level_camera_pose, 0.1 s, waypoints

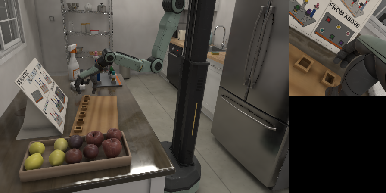R -339 490 1214, -7 100 -1, -99 -7 -15, 61, tips 19 16 149, 31 96 151, 8 96 150, -13 49 80. Base. Camera 1462, 2 39 92, 100 -4 0
R415622553493600499401493485061t500500500i500500500m500500500r500500500 B500500500

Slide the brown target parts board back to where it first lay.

R415626553493600499401493485050t500505500i499494500m500496500r500500499
